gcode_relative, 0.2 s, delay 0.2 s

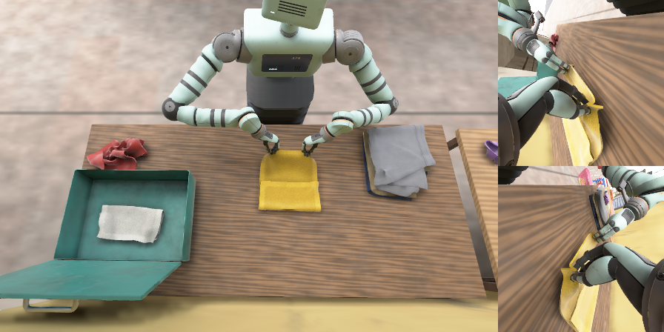R 411 -52 66, 40 0 -92, 3 100 1, 1, tips 13 33 105, 20 47 103, 4 46 107. L 420 111 67, 40 0 -91, 3 100 1, 0, tips 13 -35 105, 18 -48 104, 3 -45 107. Base. Camera 854 -129 1135, -33 -1 -94, -1 100 -1

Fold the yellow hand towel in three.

T1 G91 G1 X12.1 Y-0.1 Z13.2 A0.0 B2.2 C0.0 S0.0
T2 G91 G1 X11.4 Y0.2 Z13.2 A0.2 B2.3 C0.0 S0.0
